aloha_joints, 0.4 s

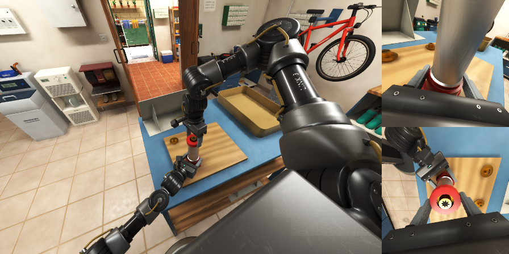R joints 116 34 -124 119 -64 10 -107, 467 -257 1041, 0 0 -100, 99 13 0, 67. L joints 28 -5 -74 77 4 -18 -154, 472 -265 888, 49 -84 -25, -86 -50 0, 73. Torso joints 806. Base. Camera 122 -42 1507, 63 -36 -69, -50 -87 0
[0.495, -0.087, -1.283, 1.339, 0.076, -0.320, -2.679, 0.67, 2.029, 0.600, -2.160, 2.075, -1.117, 0.180, -1.864, 0.61, 0.806, 0.000, 0.000, 0.000]

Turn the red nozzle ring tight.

[0.497, -0.087, -1.282, 1.342, 0.072, -0.328, -2.677, 0.58, 1.999, 0.615, -2.110, 2.069, -1.160, 0.176, -0.965, 0.56, 0.805, 0.000, 0.000, 0.000]
